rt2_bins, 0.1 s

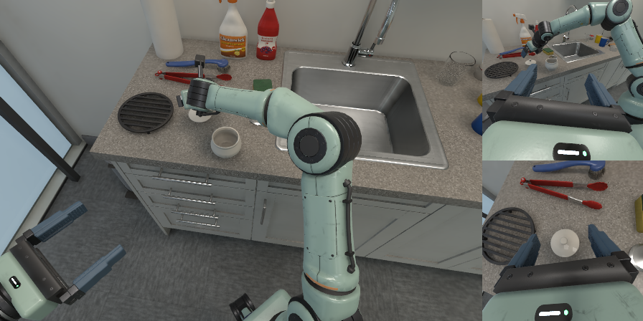R 574 -297 993, 68 -26 -68, -36 -93 0, 94. L 263 62 1139, 23 -96 -13, -97 -22 -11, 94. Camera 13 -42 1554, 45 -33 -83, -59 -80 0

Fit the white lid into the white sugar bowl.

0 128 128 128 128 128 128 0 128 128 128 128 128 128 0
